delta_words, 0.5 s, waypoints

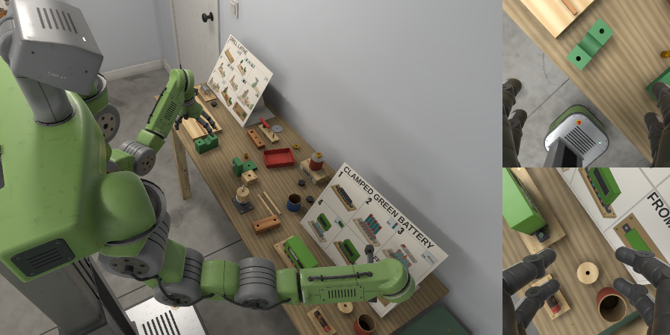R 349 952 436, 0 91 41, 100 0 -1, 59, tips 19 -38 146, 18 38 146, -18 38 146, -18 -38 146. L -188 925 1067, 10 98 18, 97 -5 -25, 126, tips 18 74 147, 18 -74 147, -18 -74 147, -18 74 147. Base. Camera 1113, 3 74 68, 100 -4 0

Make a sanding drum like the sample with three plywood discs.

R right 1 down 110 near 3 close 1t500500500i500501500m500500500r500500500 L right 0 tipaway 0 B500500500
